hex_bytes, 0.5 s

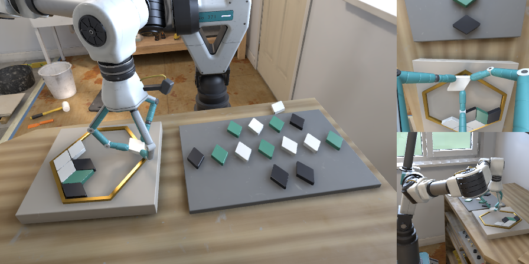R -152 425 443, 0 100 0, -42 0 -91, 36, tips 0 -23 165, 22 12 167, -22 12 167. Base. Camera 458, -3 63 77, 100 5 0

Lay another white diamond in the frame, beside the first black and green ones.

70EBCB7E98067EBC27E18800800800800800800800800800800800800
